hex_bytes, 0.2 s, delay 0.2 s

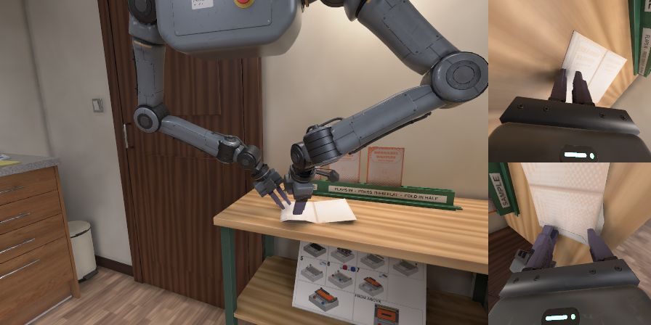R 151 301 817, -4 82 56, 5 57 -82, 66. L 131 343 915, 58 82 3, 81 -58 4, 16. Base. Camera 1164, -1 21 98, 100 3 0

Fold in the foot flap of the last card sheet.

7DC8658348008008004C5800800800800800800CFE800800800
